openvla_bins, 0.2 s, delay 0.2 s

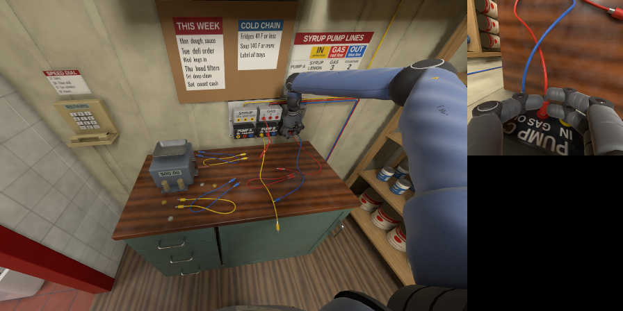R 383 -133 1028, 23 62 75, -95 31 4, 4, tips 0 -15 159, 15 11 160, -15 13 161. Base. Camera 1606, 0 -76 -65

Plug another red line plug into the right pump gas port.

128 128 128 128 128 128 0 128 128 128 128 128 128 128 128 128 128 128 128
